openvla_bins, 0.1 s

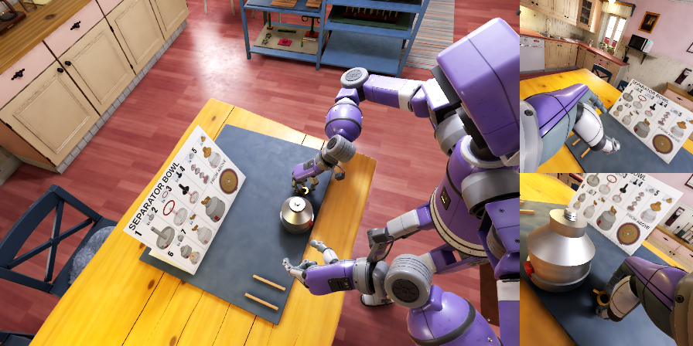R 156 61 1044, 7 65 75, -99 -3 12, 16, tips 15 23 124, 15 65 126, 6 44 73, -10 40 65. L 92 180 650, -35 -21 91, 85 -48 22, 39, tips 15 -10 125, 15 -84 125, 6 -44 77, -10 -40 67. Base. Camera 1874, -8 -54 -84

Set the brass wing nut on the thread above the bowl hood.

128 128 128 128 128 128 4 128 128 128 128 128 128 128 128 128 128 128 128 128 128 128 128 128 128 255 128 138 122 130 120 124 128 101 134 127 104 142 128 128 128
